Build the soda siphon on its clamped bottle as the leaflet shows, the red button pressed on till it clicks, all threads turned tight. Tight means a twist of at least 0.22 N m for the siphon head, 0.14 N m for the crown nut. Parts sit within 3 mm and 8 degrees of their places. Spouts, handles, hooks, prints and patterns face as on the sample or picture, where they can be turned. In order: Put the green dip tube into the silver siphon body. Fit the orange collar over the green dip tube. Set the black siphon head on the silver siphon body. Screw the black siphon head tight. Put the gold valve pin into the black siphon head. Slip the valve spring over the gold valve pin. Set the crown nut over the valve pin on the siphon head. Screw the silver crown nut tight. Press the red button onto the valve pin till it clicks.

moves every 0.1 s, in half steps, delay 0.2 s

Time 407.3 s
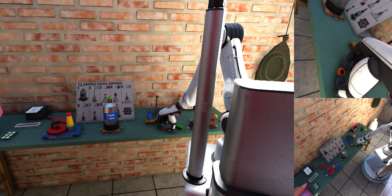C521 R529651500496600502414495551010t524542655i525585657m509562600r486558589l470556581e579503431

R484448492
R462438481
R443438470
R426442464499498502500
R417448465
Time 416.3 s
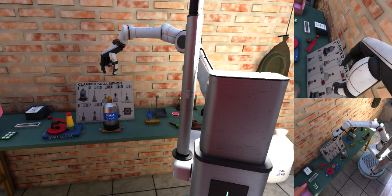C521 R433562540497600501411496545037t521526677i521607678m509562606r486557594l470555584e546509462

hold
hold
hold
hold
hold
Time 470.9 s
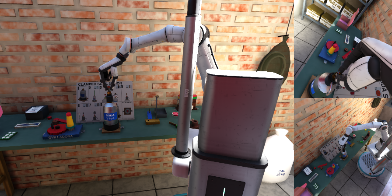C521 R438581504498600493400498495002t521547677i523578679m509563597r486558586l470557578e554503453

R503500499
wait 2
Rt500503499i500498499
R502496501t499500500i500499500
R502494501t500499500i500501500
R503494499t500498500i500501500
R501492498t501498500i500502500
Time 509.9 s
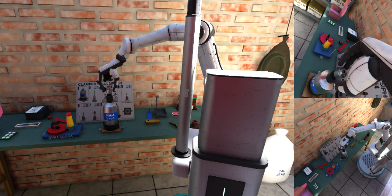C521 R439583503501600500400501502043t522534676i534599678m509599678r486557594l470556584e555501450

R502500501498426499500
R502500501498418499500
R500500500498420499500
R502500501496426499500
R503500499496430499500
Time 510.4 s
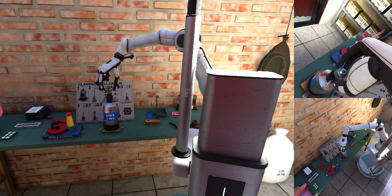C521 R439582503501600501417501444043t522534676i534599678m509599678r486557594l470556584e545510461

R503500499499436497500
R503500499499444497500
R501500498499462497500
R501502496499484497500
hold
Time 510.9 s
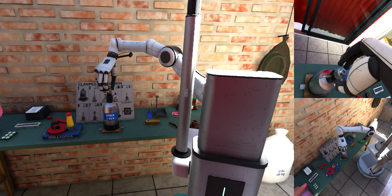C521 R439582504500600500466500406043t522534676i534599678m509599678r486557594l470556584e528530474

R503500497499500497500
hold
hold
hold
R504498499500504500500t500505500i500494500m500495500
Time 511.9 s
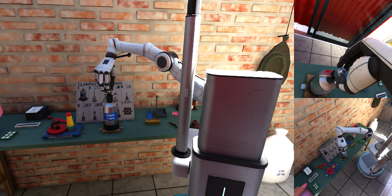C521 R439582504501600499469499405027t522541677i534589679m509591678r486557594l470556584e525534475

R503500499502530501500t502519494i498489497m500492496r500500496l501500496
R503498499502548501500t502524492i498488496m499489495r500500496l501501496
R503498499501564503500t502525492i498487496m499489495r500500496l501501496
R503496499501574503500t503525492m499489495r500500496l501501497
R503496499501576503500r500500496l501501497
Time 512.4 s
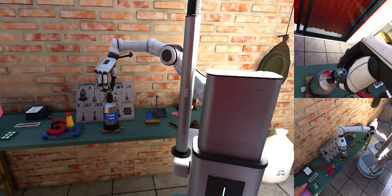C521 R439583503502600499448500415025t521542676i534587678m509589678r486557590l470556581e532523471

R502496501501578503500r500501496l500501497
R502496501503578503500r500501496l500501497
R503496499503572503500
R503496499503564503500r499501496l500501497
R502496501504560501500
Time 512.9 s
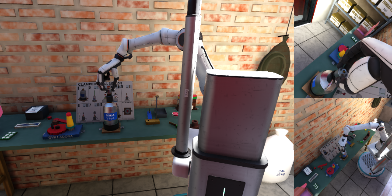C521 R439583503502600498403501476024t521543676i534587678m508589677r486558584l470558576e552504454

R502496501504556501500
R502496501504552501500r500502498l500501499
R502496501503550499500
R502496501503550499500
R503496499503550499500
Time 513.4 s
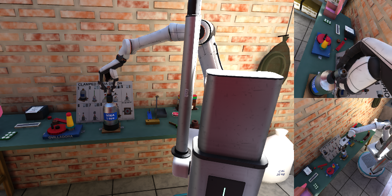C521 R439583503501600498403501525024t521543676i534587678m508589677r486559581l469559573e558499446

R503496499502550501500
R502498501500550500500
R502498501501550498500
R502498501501558496500
R502498501501566498500
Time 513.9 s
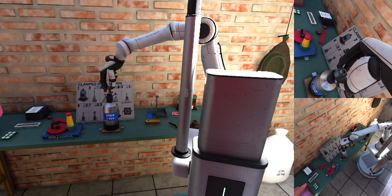C521 R439583503500600498425501567024t521543676i534588678m508589677r486560580l469560572e559498442

R504498501503572499500
R504498501501580496500
R502498501499586496500
R504498501501586498500
R504498501501582498500
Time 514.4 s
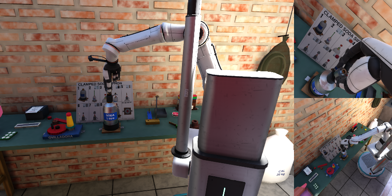C521 R439583504500600499480501598024t521543676i534588678m508589677r486560580l469560572e549502441

R504498501499576497500
R504498501497564497500
R506498502497558497500
R506496502497556497500
R506498502497548497500
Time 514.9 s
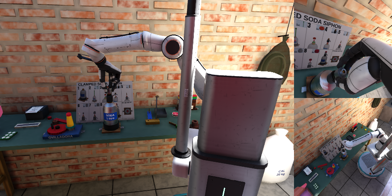C521 R439583504499600501552500586024t521543676i534588678m508588677r486560580l469560572e527516445

R506498502499540497500
R508498501498534499500
R508500501497522501500
hold
R508500501498502499500t504524493m500491497r499501499
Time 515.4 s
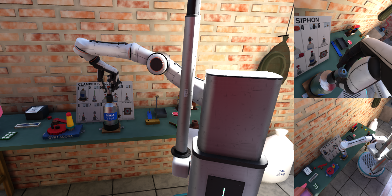C521 R439583504500600501583500555024t521543676i534587678m508588677r486560580l469560572e513534451

Rt504523493m500492497
Rt504525492i497487496m500491497
Rt504523493i498488496m500492497
R506498500t501511498i499495499m500497499
Rt499500500i501500500m500501500
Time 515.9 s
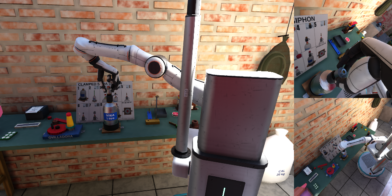C521 R439583504500600500586500552024t522543676i534587678m508588677r485561579l469560572e511537452

R506496500499488497500t499499500i500501500m500501500
R504496499499474497500t500499500i500502500m500502500
R504498499500464500500t500499500i499503500m500503500
R503498499499456502500t499498499i500504500m500504500
R501498498499448502500t499494499i500509500m500507500r500498506l501497504
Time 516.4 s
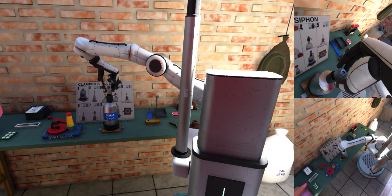C521 R439583504501600499579499562029t522539677i534589678m508590677r485561579l469560572e516529450

R501498498501444503500t499494500m501506501r500498505l500498504
R501498496501442503500t500497500m501505501r500498510l500498506
R503498497501434503500r500499507
R503498499501424503500t500502500r500500505l502497505
R503498497499420502500t500501500i499500500r500500503l502498504
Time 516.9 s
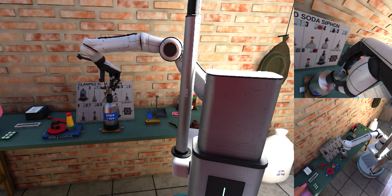C521 R439583504502600499545500589044t521533677i534598678m509597678r485558585l468558577e528515445

R503498497499416504500r500500503l501498504
R501498496501414504500
R503496497501420504500r500499502l500500502
R503498497499426504500
R503498499499434504500
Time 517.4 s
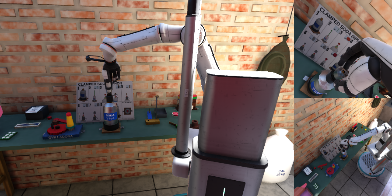C521 R439583504503600500463501593043t521534676i533599678m509598678r486558593l469555583e553500441

R502498501499442504500
R504498501499448504500
R504498501499450504500
R503498499499450504500
R503498499499450502500
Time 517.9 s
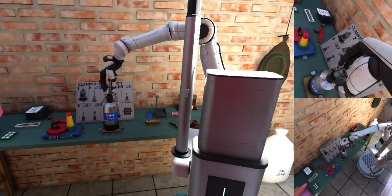C521 R439583503503600499421503562043t521534676i533599678m509598678r486557594l469555584e559499442

R502498501499452502500
R502498501499452504500
R502498501497450503500
R502498501497442501500
R502498501497438501500
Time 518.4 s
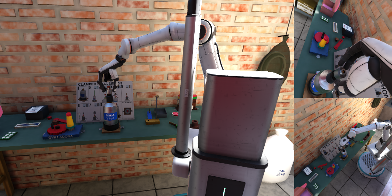C521 R439583503502600500402502520043t521534676i533599678m509598678r486557594l469555584e558500446

R502500501497436501500
R503500499497428501500
R502500501498420499500
R500500500498418499500
R502500501498424499500
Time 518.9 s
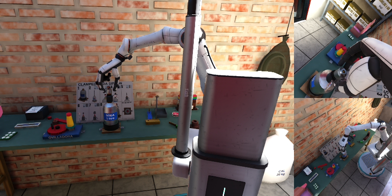C521 R439583503501600500408501462043t521534676i533599678m509598678r486557594l469555584e549506457

R503500499496430499500
R503500499497436497500
R501502498499442497500
R501502496499458497500
R501502496497480497500
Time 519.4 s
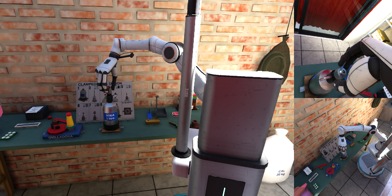C521 R439582504500600500454500411043t521534676i533599678m509598678r486557594l469555584e532524471

hold
hold
hold
R503500497500498500500
Rt500502500i500497500m500497500
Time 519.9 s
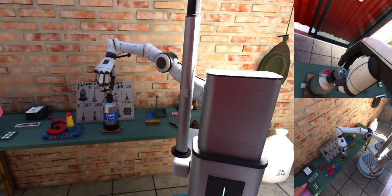C521 R439583504501600499471499404043t521534676i533599678m509598678r486557594l469555584e525535476

R503498497500504500500t500507500i500492500m500492500
R501498498500508500500t500511500i500487500m500488500
R503498499500508500500t500511500i500488500m500488500
Rt500502501i500494500m500498500
R503498499502508501500t501511497i499495498m499495497r500500498l501501499
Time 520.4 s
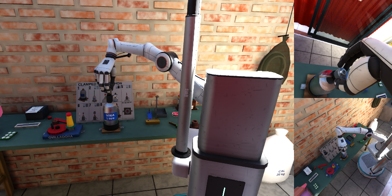C521 R439583504501600499469499405030t521540676i533591678m509591678r486557594l469555584e525534475

R503500499500514500500t503525491i498489495m499488493r500500496l501501497
R503498499499530502500t504532488i497486494m499485493r500500496l501501496
R503498499499546502500t503527491i498488496m500487495r500500496l501501496
R503496499501560503500t502526492i498488496r500500496l501501496
R503496499501572503500t502529490i498486495m499486494r500501496
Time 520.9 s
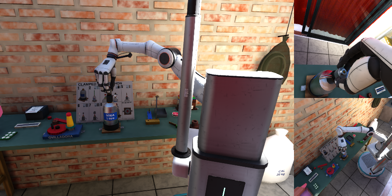C521 R439583504502600499456499410024t522542676i534587678m509589677r486557591l470556582e530527473

R503496499501576503500t503534487i497483494m499483492r500501496l500501497
R503496499501578503500i497484494r500501496l500501497
R503496499503580503500r500501496l500501497
R503496499503574503500r500501496l500501497
R503496499504564501500
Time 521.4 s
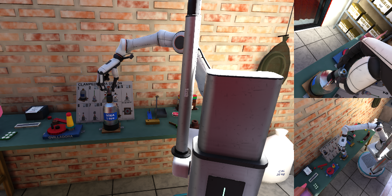C521 R439583503502600498411501455024t522543676i534587678m509589677r486558585l470558576e546508460

R503496499502560501500m499483493r500502498l500501498
R503496499504558501500
R503496499504552501500
R502496501502548501500i497483494r499502499
R502496501503550499500
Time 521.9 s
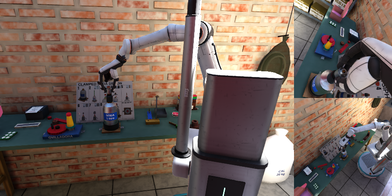C521 R439584503501600498402501520023t522543676i534587678m508589677r486560580l469559573e558499446

R503496499503550499500
R503496499503548499500
R502496501501550498500
R502496501501550498500
R502496501500556500500
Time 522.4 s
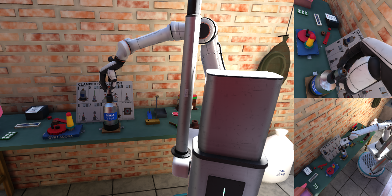C521 R439584503501600499422501563023t522543676i534588678m508589678r486561580l469559572e559498442

R502496501501566498500
R502496501501574498500
R502496501501582498500
R502496501501586498500t501533488
R504496501501586496500
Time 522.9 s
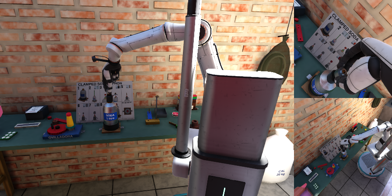C521 R439584504500600499465501594023t522543676i534587678m508589677r486561580l469559572e552501441

R504496501499582496500
R504496501499574497500
R504496501499566497500
R506496502499560497500
R506496502496556499500
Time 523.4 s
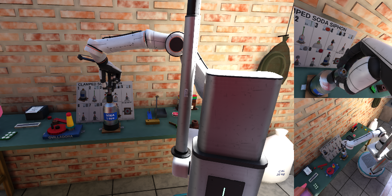C521 R439583504500600500541500591024t522543676i534587678m508588678r486561580l469559572e531513444

R506496502496548499500
R506496502498540499500
R508498501498536499500
R508498501498524499500
hold
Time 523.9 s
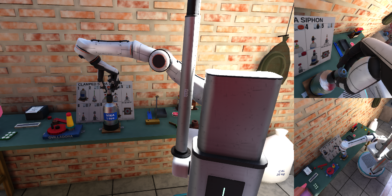C521 R439583504500600501581499558024t522543676i534587678m508588678r486561580l469559572e512535451

hold
hold
Rt501523493i498490497m500489496
R509496499498498499500t500505499i500498499m500497499
R506494500498486499500t500499500i500501500m500501500
R506496500498472499500t500499500i500501500m500502500
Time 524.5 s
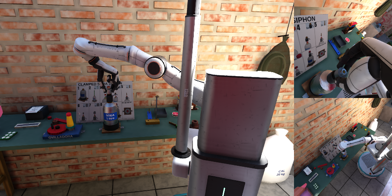C521 R438583504500600500585500552024t521543676i534587678m508588678r486561580l469559572e511538452

R504498499500462500500t499499499i500502500m500502500
R503500499499454502500t500499499i500503500m500503500
R501500498499446502500t499496499i500508500m500507500r500499502l500499502
R503498499499442502500t499494500i500509500m500508500r500500505l501496504
R501498496499436502500r500497508l500499506
